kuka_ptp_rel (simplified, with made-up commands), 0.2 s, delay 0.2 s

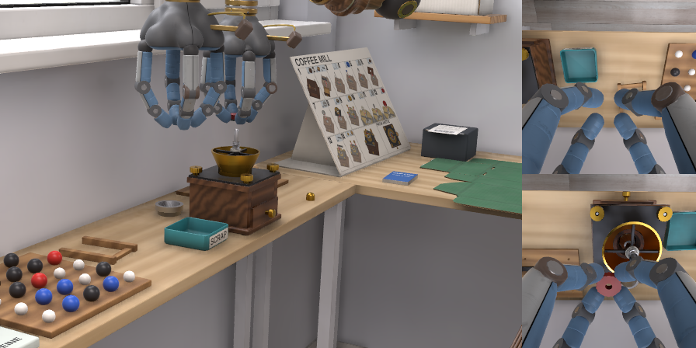R joints 25 38 -80 99 38 -102 25, 570 34 200, 0 1 -100, 79 61 1, 23, tips 0 -22 179, 22 0 178, 0 21 179, -22 0 179. L joints 60 74 -113 112 66 -76 6, 573 281 229, 0 1 -100, -62 79 0, 25, tips 0 22 179, 22 0 179, 0 -22 179, -22 0 179. Torso joints 544. Camera 7 1529 461, 32 -92 -23, -94 -33 4

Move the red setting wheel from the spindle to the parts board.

R: PTP_REL {A1 4.53, A2 0.11, A3 -2.48, A4 -1.82, A5 -0.01, A6 2.93, A7 -3.65}
R: GRIP(8.1)
R: SET_thumb({thumb_x 0.0, thumb_y 1.2, thumb_z -1.0})
R: SET_index({index_x -2.7, index_y 0.1, index_z -1.7})
R: SET_middle({middle_x -0.9, middle_y -2.6, middle_z -1.8})
R: SET_ring({ring_x 2.0, ring_y -0.9, ring_z -1.9})
L: PTP_REL {A1 0.04, A2 0.04, A3 0.03, A4 0.02, A5 0.06, A6 0.00, A7 -0.04}
